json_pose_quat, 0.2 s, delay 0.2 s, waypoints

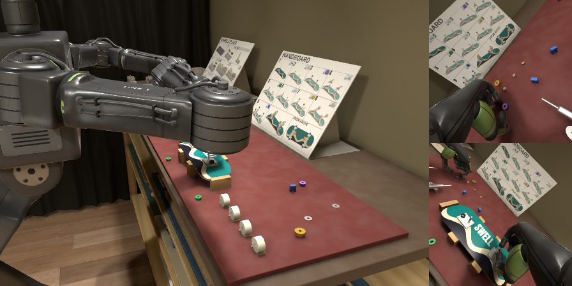R 398 -49 92, 0 0 -100, 95 30 0, 3, tips 17 33 107, 19 58 108, 6 44 64, -10 42 58, -22 41 52. L 513 294 31, 0 0 -100, -92 39 0, 12, tips 17 -28 106, 17 -67 107, 6 -43 75, -10 -40 66, -21 -39 60. Base. Camera 136 -851 425, 31 88 -36, 94 -34 -1
{"right": {"position": [0.398, -0.049, 0.092], "rotation": [0.002, -0.591, -0.807, 0.001], "gripper": 0.003, "thumb": [0.017, 0.033, 0.107], "index": [0.019, 0.058, 0.108], "middle": [0.006, 0.044, 0.064], "ring": [-0.010, 0.042, 0.058], "little": [-0.022, 0.041, 0.052]}, "left": {"position": [0.513, 0.294, 0.031], "rotation": [0.002, 0.553, -0.833, 0.001], "gripper": 0.012, "thumb": [0.017, -0.028, 0.106], "index": [0.017, -0.067, 0.107], "middle": [0.006, -0.043, 0.075], "ring": [-0.010, -0.040, 0.066], "little": [-0.021, -0.039, 0.060]}, "base": [0.000, 0.000, 0.000]}

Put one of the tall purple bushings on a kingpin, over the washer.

{"right": {"position": [0.406, -0.056, 0.081], "gripper": 0.000, "thumb": [0.018, 0.036, 0.105], "index": [0.019, 0.054, 0.105], "middle": [0.006, 0.045, 0.065], "ring": [-0.011, 0.042, 0.058], "little": [-0.021, 0.041, 0.053]}, "left": {"position": [0.514, 0.294, 0.031], "rotation": [0.002, 0.553, -0.833, 0.000], "index": [0.018, -0.067, 0.108], "little": [-0.022, -0.039, 0.060]}}
